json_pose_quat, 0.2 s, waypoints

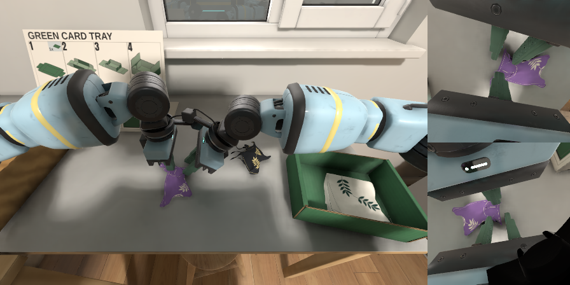R 501 68 796, 2 61 -79, 100 -1 2, 27. L 503 118 793, 0 0 -100, -100 -1 0, 0. Base. Head 0 46. Camera 238 0 1154, 70 0 -71, 0 -100 0
{"right": {"position": [0.501, 0.068, 0.796], "rotation": [0.219, -0.669, -0.669, -0.236], "gripper": 0.027}, "left": {"position": [0.503, 0.118, 0.793], "rotation": [0.001, 0.710, -0.704, -0.002], "gripper": 0.000}, "base": [0.000, 0.000, 0.000], "head": [-0.001, 0.799]}

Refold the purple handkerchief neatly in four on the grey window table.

{"right": {"position": [0.503, 0.068, 0.793], "rotation": [0.217, -0.671, -0.670, -0.233], "gripper": 0.020}, "left": {"position": [0.503, 0.118, 0.773], "rotation": [0.002, 0.710, -0.704, -0.005]}, "head": [-0.001, 0.789]}
